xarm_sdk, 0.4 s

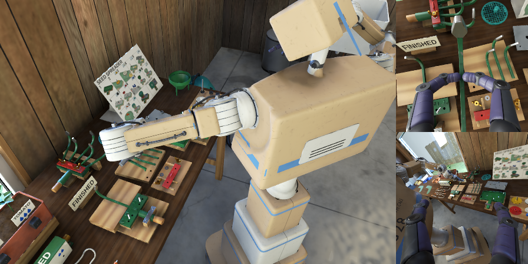R 338 -123 1351, 7 91 -40, 86 -26 -44, 126, tips 0 -74 146, 0 74 147. L 357 546 982, 42 31 -85, 59 -81 0, 2, tips 0 9 130, 0 -10 131. Base. Camera -516 578 1955, 66 -27 -71, -39 -92 -1
right.set_servo_cartesian([337.9, -123.3, 1351.4, -132.8, -53.6, 32.3])
right.set_gripper_position(850)
right.move_thumb(0.0, -74.4, 146.1)
right.move_index(0.0, 73.6, 146.7)
left.set_servo_cartesian([356.7, 545.7, 981.7, -179.9, -31.3, 36.2])
left.set_gripper_position(14)
left.move_thumb(0.0, 9.0, 130.1)
left.move_index(0.0, -9.8, 130.9)
base.move(0.0, 0.0, 0.0)

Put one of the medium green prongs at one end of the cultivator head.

right.set_servo_cartesian([338.2, -123.3, 1351.2, -132.8, -53.5, 32.2])
left.set_servo_cartesian([288.7, 560.1, 939.2, -180.1, -29.2, 23.0])
left.set_gripper_position(0)
left.move_thumb(0.0, -7.6, 117.8)
left.move_index(0.0, 16.5, 109.6)
